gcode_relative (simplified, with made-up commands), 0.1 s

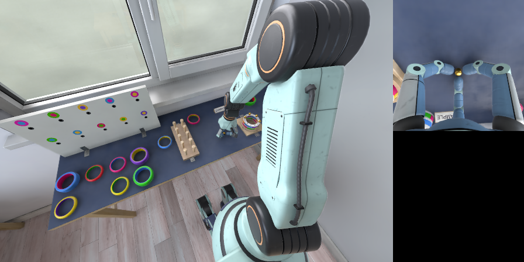R 359 -124 2, -1 0 -100, 64 77 -1, 20, tips 0 -18 132, 16 9 132, -16 9 133. Base. Camera 43 182 640, 51 -22 -83, -39 -92 0

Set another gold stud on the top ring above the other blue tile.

G91 G1 X0.0 Y0.0 Z0.0 A0.0 B0.0 C0.0 S18.4
M100 (thumb) 0.0 2.5 0.0
M100 (index) -1.7 -0.8 -0.1
M100 (middle) 2.0 -1.6 -0.1
